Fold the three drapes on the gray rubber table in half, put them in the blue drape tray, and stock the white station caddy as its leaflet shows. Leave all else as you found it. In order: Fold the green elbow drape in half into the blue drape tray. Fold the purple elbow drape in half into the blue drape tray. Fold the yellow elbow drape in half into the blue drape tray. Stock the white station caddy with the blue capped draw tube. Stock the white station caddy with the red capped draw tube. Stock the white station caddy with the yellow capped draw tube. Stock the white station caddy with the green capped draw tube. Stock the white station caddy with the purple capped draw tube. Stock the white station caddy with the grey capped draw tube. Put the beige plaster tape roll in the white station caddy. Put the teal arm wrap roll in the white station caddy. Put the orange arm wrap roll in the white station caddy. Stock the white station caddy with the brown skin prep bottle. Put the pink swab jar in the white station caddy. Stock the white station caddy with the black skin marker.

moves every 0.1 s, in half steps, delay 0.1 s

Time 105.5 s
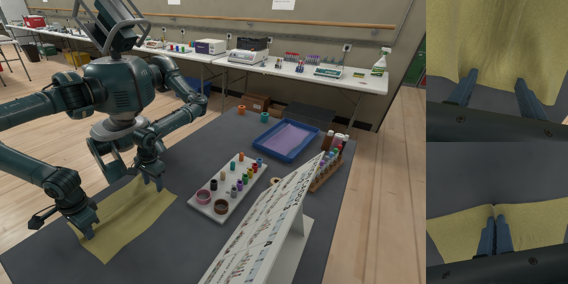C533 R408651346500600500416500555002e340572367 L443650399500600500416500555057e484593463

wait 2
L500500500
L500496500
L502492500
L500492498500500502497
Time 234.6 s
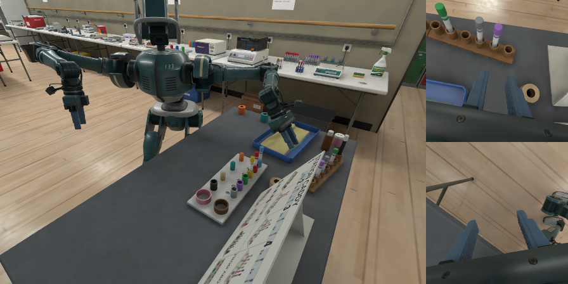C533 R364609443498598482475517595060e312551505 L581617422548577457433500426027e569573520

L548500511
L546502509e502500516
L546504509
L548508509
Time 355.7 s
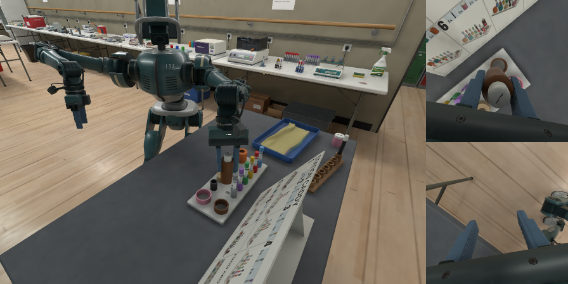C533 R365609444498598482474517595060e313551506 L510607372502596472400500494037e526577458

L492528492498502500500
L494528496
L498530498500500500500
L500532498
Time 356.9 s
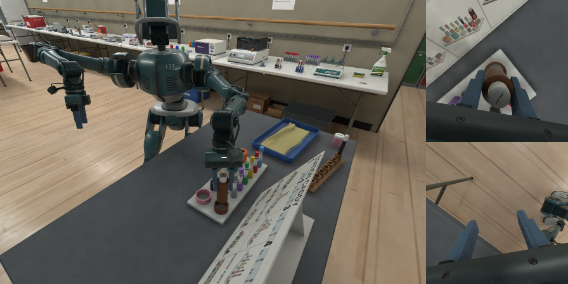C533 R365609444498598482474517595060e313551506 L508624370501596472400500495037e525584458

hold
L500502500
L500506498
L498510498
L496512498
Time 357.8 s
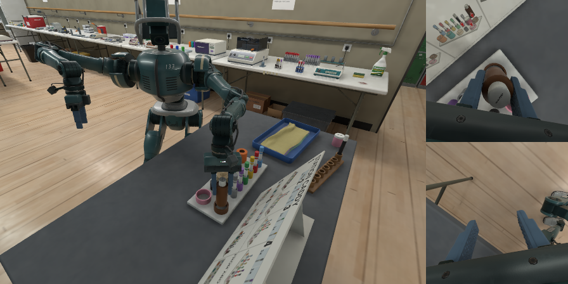C533 R365609444498598482474517595060e313551506 L507628370501596472400500495037e525586458

L500510500
L500508500
L500508500
L500510500
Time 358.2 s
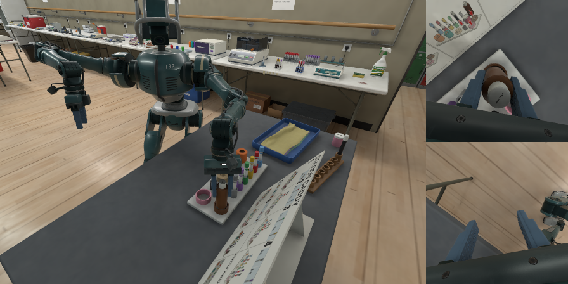C533 R365609444498598482474517595060e313551506 L507630369501596472400500495037e525587458

L500512500
L500512500
L500512502
L500512502
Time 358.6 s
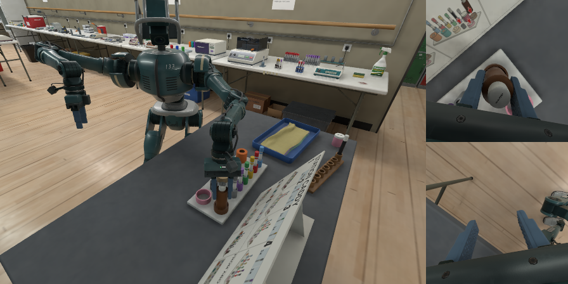C533 R365609444498598482474517595060e313551506 L507633369501596472400500495037e525588458

L500510500
L500506500
hold
L500500500
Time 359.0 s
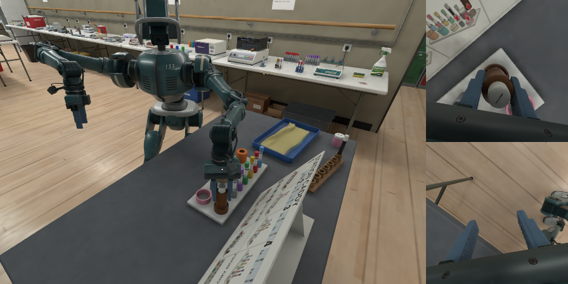C533 R365609444498598482474517595060e313551506 L507635370501596472400500495037e525589458

hold
hold
L500500500500500500513
hold
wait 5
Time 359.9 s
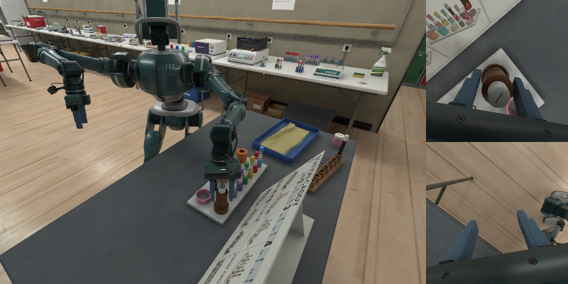C533 R365609444498598482474517595060e313551506 L507635370501596472400500495050e525589458

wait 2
L500498500
L500496500
L500490500
L500484502500500500503
L500472502
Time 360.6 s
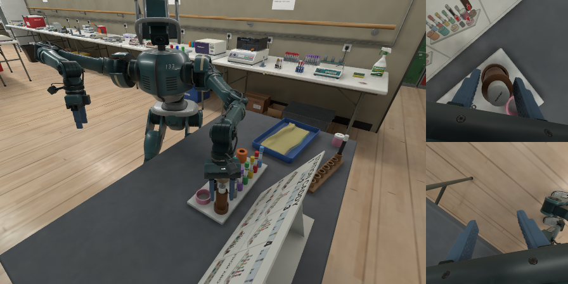C533 R365609444498598482474517595060e313551506 L507634370501596472400500495050e525589458

L500462504
L498456504
L498454504
L498456504
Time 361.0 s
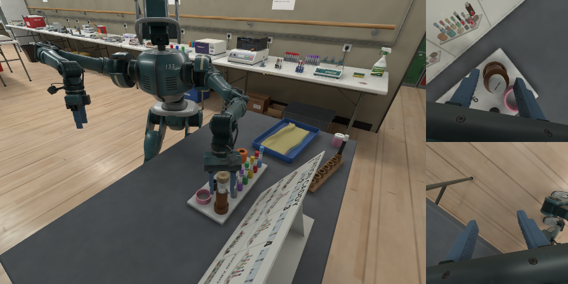C533 R365609444498598482474517595060e313551506 L507626370501596472400500495053e525586458

L498462504500500500503
L498470502
L498480502
L500490502
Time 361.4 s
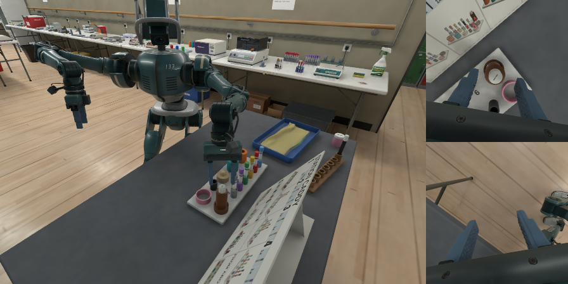C533 R365609444498598482474517595060e313551506 L507618371501596471400500495056e525582458

hold
hold
hold
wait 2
L506498506500498500500
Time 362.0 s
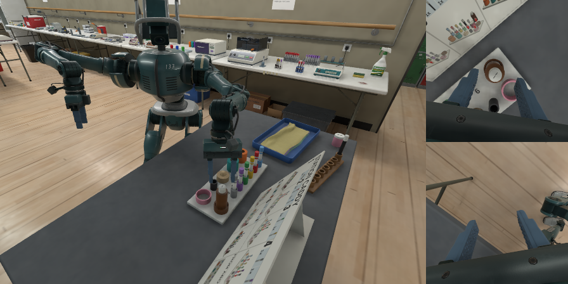C533 R365609444498598482474517595060e313551506 L507616371501596471400500495056e526582458

L514496514500496500503e522498511
L523492525500494500500e535496519
L533488533498492500500
L541488541498488500500
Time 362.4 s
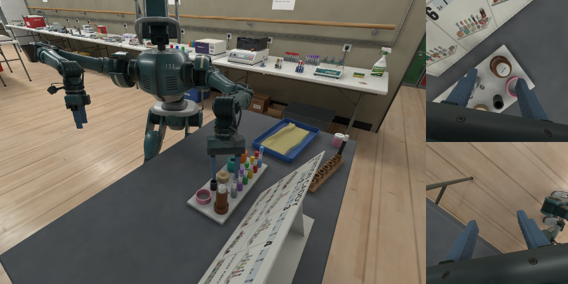C533 R365609444498598482474517595060e313551506 L510615375503596471400500491059e530581460

L545488545498486500500
L547490547498486500500
L547492547498488500500
L549496547500488500500
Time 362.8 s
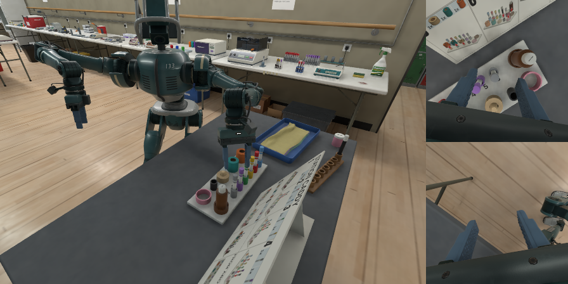C533 R365609444498598482474517595060e313551506 L519613384506595470402500483059e542583468

L551500548498486500503
L555502550498484500500
L558500552498484498500
L562500554498482498500
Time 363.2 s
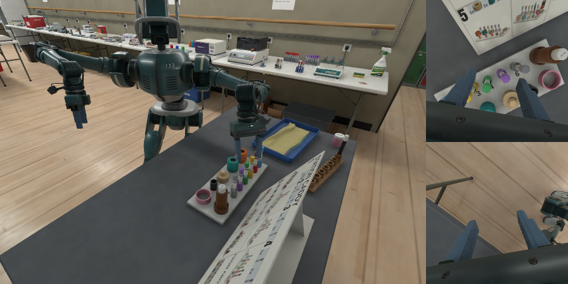C533 R365609444498598482474517595060e312551506 L532612396510594469404500470062e552584479

L566500554498480498500
L572502556496480498500
L574502558496480498500
L578502558498480498500
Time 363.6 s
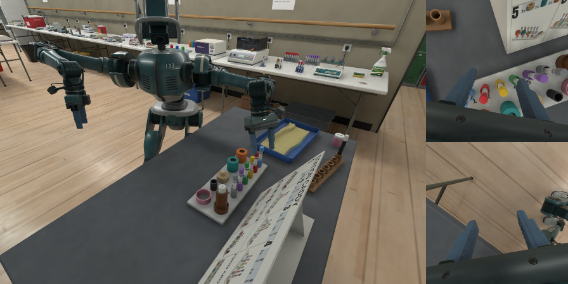C533 R365609444498598482474517595060e312551506 L548613409516593468410501457062e561582493

L578502558498480498500
L580502560496478498500
L584500561496478498503
L584502561496480498500
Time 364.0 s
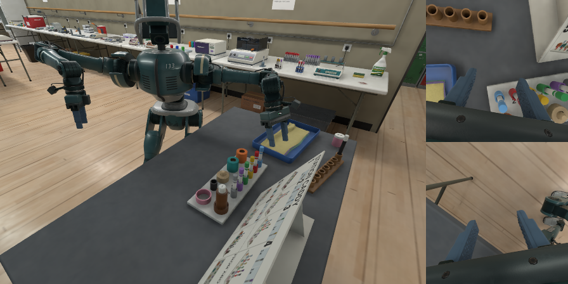C533 R365609444498598482474517595060e312551506 L566613422523592469418501442063e568578509

L584504561496480498500
L584502561496478496500e506484562
L584502559498478496500e500486556
L582504556498480498500
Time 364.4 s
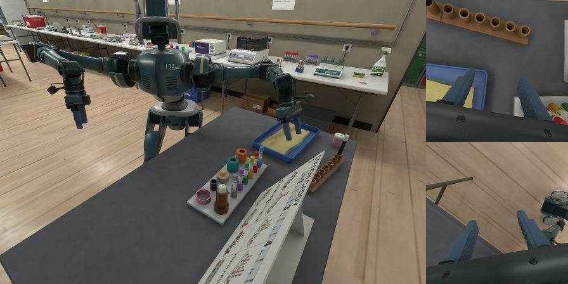C533 R365609444498598482474516595060e312551506 L585614435530591470429500430065e570573525

L580504556498482496500
L578504554496484496500
L578504554496484498500
L580508554498484496500
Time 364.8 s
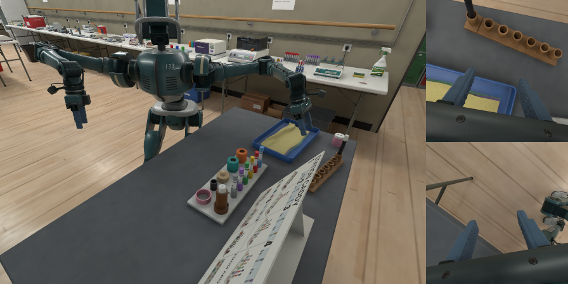C533 R365609444498598482474517595060e313551506 L603615447535589472439500421065e569569535

L582514554498484496500
L586520555498484496500
L590524555498484496500
L590528553498486496500
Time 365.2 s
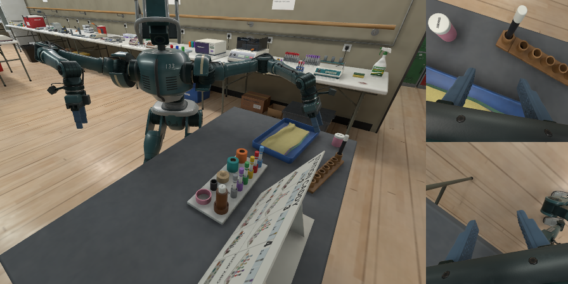C533 R365609444498598482474517595060e313551506 L622619459541588476449500414065e568567541

L588530553498486494503
L581530546498488494500
L573528540498488496500
L559524532498490498500
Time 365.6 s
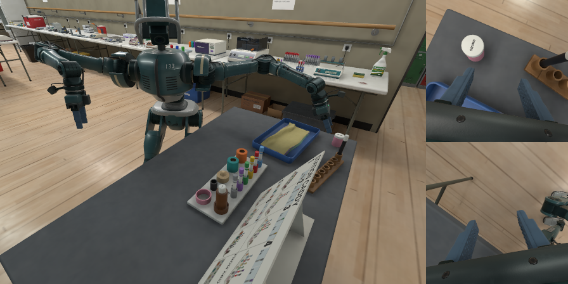C533 R365609444498598482474517595060e313551506 L641625470546586479458500409068e568567540

L545520525500492498500
L533516519500494498500
L524514513
L518510509500496500500
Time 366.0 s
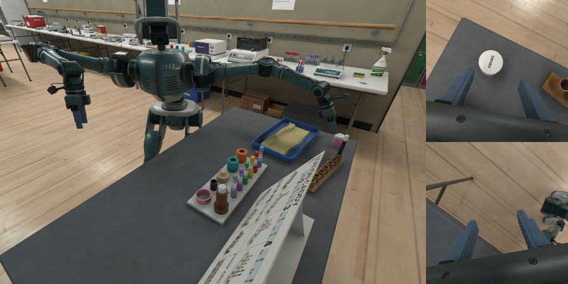C533 R365609444498598482474517595060e312551506 L650630475548586481463500407068e569570536

L516510508500496500500
L512508506
L508504504500498500500
hold
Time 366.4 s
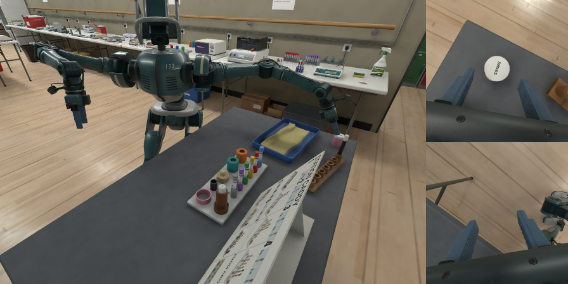C533 R365609444498598482474517595060e313551506 L653632476548586482465500406068e569571534

L500502500
hold
hold
L504506498
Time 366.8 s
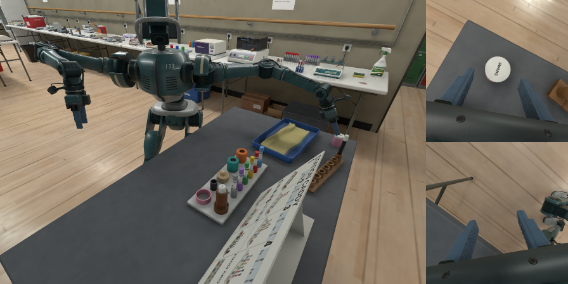C533 R365609444498598482474517595060e313551506 L653632476548586482465500406068e569571533

L508514496500500500497
L514524494
L518530493
L520534493
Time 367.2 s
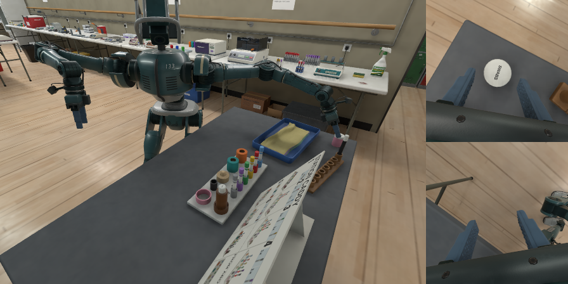C533 R365609444498598482474517595060e313551506 L656636475548586482465500406065e570573530

L518532493500500500497
L514524494
L510516496
L506508498
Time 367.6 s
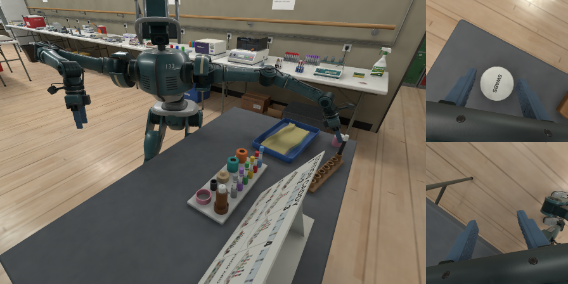C533 R365609444498598482474517595060e313551506 L659642474548586482465500406062e570577522

hold
hold
L500500500500500498497
hold
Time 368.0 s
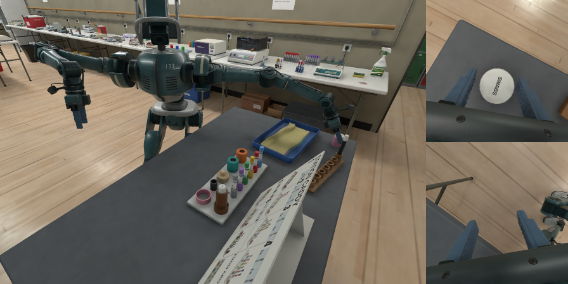C533 R365609444498598482474517595060e313551506 L660643474548586482465500406061e569578520

L500500502500500500497
hold
L500500500500500500497
hold
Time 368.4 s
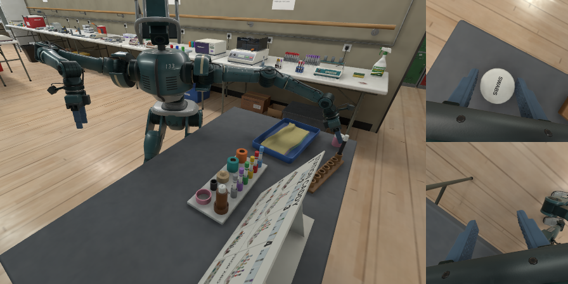C533 R365609444498598482474517595060e313551506 L660643474548586482465500406053e569578520

L500500500500500500497
hold
L500500500500500500497
hold
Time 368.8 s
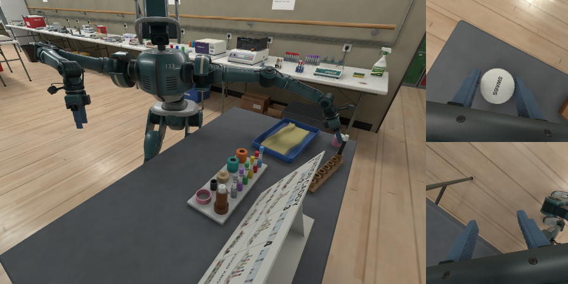C533 R365609444498598482474517595060e313551506 L660643474549586482465500406047e569578520

L500500500500500500497
hold
L500500500500500500497
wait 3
L500492500
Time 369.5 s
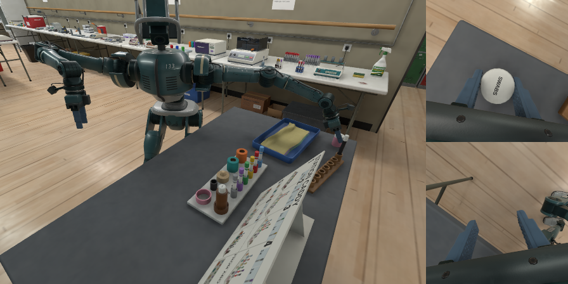C533 R365609444498598482474517595060e313551506 L660643474549586482465500406044e569578520

L498484500
L494476500
L492468500
L492464500
